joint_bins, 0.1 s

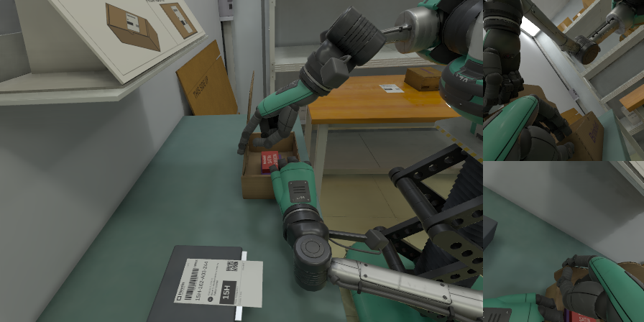R joints 93 -6 -77 80 40 -105 90, 520 142 951, 3 0 -100, 96 -26 3, 0, tips 33 79 94, 29 111 121, 5 40 64, -10 38 59, -22 37 55. L joints 30 44 -26 88 141 -69 -92, 477 113 865, 5 -84 -55, -4 54 -84, 8, tips 15 -36 124, 21 -58 126, 5 -58 125, -12 -59 121, -28 -60 109. Torso joints 195. Base. Camera 534 565 1201, 10 -84 -54, -99 -8 -7

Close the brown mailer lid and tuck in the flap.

130 137 120 148 127 129 135 0 128 128 128 128 128 128 128 128 128 128 128 128 128 128 128 128 128 128 128 128 128 128 0 128 128 128 128 128 128 128 128 128 128 128 128 128 128 128 128 128 128 128
